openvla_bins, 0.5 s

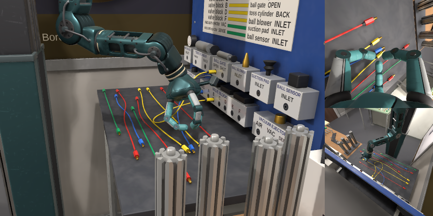R 80 60 801, 20 96 -19, -62 -3 -78, 17, tips 0 -18 136, 15 9 136, -14 8 136. Base. Camera 375, 1 -94 -34

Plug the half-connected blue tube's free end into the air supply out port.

116 130 139 119 143 127 36 128 128 128 128 128 128 128 128 128 128 128 128
